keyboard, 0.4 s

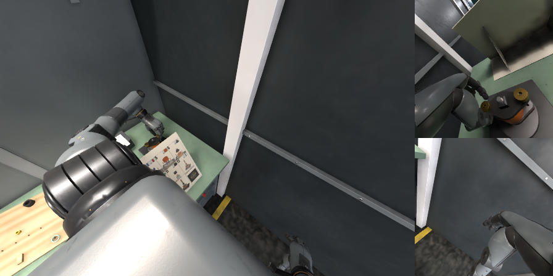R 308 709 -16, 0 100 1, 64 -1 77, 96, tips 17 -13 122, 29 106 123, 6 107 125, -18 107 121. L -298 641 532, 6 100 0, -93 6 37, 16, tips 17 -24 123, 26 -69 125, 6 -44 75, -13 -40 66. Base. Head 40 52. Camera 1543, 0 78 62, 100 0 0

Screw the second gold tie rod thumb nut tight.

L> d1 w4 q20 B 0 0 -0.1
